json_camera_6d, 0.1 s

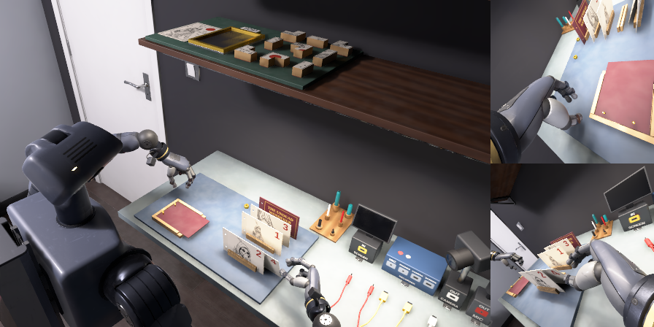R 127 317 1146, -73 -18 66, 62 -57 54, 20, tips 15 29 125, 23 64 125, 6 64 125, -10 40 66, -22 39 59. L -246 79 1448, -3 82 57, -99 4 -10, 32, tips 15 -23 125, 24 -70 125, 6 -70 125, -10 -40 67, -21 -39 59. Base. Camera 1002, 3 -82 -57
{"right": {"position": [0.127, 0.317, 1.146], "rotation": [-0.278, -0.802, -0.528, 0.619, -0.570, 0.540], "gripper": 0.020, "thumb": [0.015, 0.029, 0.125], "index": [0.023, 0.064, 0.125], "middle": [0.006, 0.064, 0.125], "ring": [-0.010, 0.040, 0.066], "little": [-0.022, 0.039, 0.059]}, "left": {"position": [-0.246, 0.079, 1.448], "rotation": [0.107, 0.573, -0.813, -0.994, 0.040, -0.102], "gripper": 0.032, "thumb": [0.015, -0.023, 0.125], "index": [0.024, -0.070, 0.125], "middle": [0.006, -0.070, 0.125], "ring": [-0.010, -0.040, 0.067], "little": [-0.021, -0.039, 0.059]}, "base": [0.000, 0.000, 0.000]}

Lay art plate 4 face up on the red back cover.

{"right": {"position": [0.124, 0.317, 1.147], "rotation": [-0.278, -0.802, -0.528, 0.619, -0.570, 0.540], "gripper": 0.019, "thumb": [0.015, 0.029, 0.125], "index": [0.023, 0.064, 0.125], "middle": [0.006, 0.065, 0.125], "ring": [-0.010, 0.040, 0.065], "little": [-0.021, 0.039, 0.059]}, "left": {"position": [-0.246, 0.079, 1.448], "rotation": [0.107, 0.573, -0.813, -0.994, 0.040, -0.102], "gripper": 0.032, "thumb": [0.015, -0.023, 0.125], "index": [0.024, -0.070, 0.125], "middle": [0.006, -0.071, 0.125], "ring": [-0.010, -0.040, 0.067], "little": [-0.022, -0.039, 0.059]}, "base": [0.000, 0.000, 0.000]}
